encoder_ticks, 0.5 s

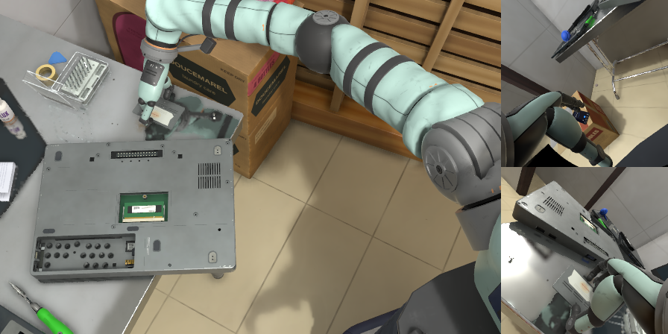R joints 19 71 1 43 138 -92 -64, 421 -640 0, 1 1 -100, 73 69 2, 31, tips 13 10 92, 13 69 93, 6 38 53. L joints 12 4 -65 124 8 -126 100, 279 -26 -27, 0 0 -100, -100 0 0, 81, tips 13 10 103, 18 -89 104, 3 -89 105. Torso joints 147. Camera 453 -37 949, -15 -41 -90, -94 34 0
2270,2853,2063,2538,3623,1006,1324,31,13,10,92,13,69,93,6,38,53,2181,2091,1305,3457,2140,609,3185,81,13,10,103,18,-89,104,3,-89,105,147

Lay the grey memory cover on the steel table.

2235,2886,2085,2588,3648,997,1365,38,13,3,97,13,75,99,6,36,59,2180,2092,1305,3458,2140,609,3185,81,13,10,103,18,-89,104,3,-89,105,147
